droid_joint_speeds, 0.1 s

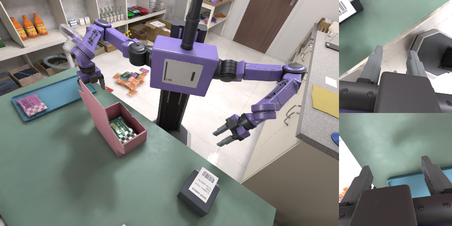R joints 83 128 108 141 -39 -116 2, 249 -438 904, 1 0 -100, 77 -63 1, 88. L joints 151 71 34 123 -35 -67 -21, 441 202 934, 14 -52 -84, -96 -27 0, 44. Torso joints 635. Base. Camera 851 -50 1502, -67 3 -74, -11 98 14

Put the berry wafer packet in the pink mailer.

[0.08, -0.20, -0.24, -0.70, -0.19, -0.07, -0.53, 0.07, -0.01, -0.01, 0.00, -0.01, 0.01, 0.01, -0.01, 0.53, 0.000, 0.000, 0.000, 0.00]
